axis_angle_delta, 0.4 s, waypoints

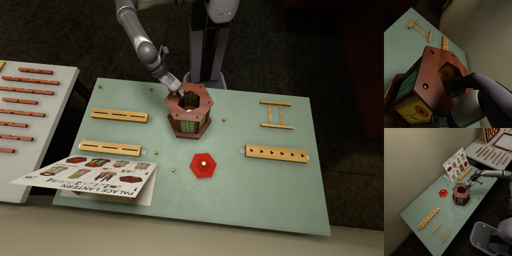R 485 -283 219, -1 1 -100, 71 70 0, 38, tips 12 15 104, 19 64 105, 6 66 105, -8 36 47. Base. Camera 902 -283 865, -35 6 -93, 15 99 1

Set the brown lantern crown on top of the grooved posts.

position: 0.0 0.0 -1.2; rotation: 0.71 -0.70 -0.11 0.3; gripper: 2.3; thumb: 0.4 3.4 -1.2; index: -0.1 -1.8 -0.5; middle: -0.1 -1.8 -0.6; ring: 0.0 -0.1 0.1
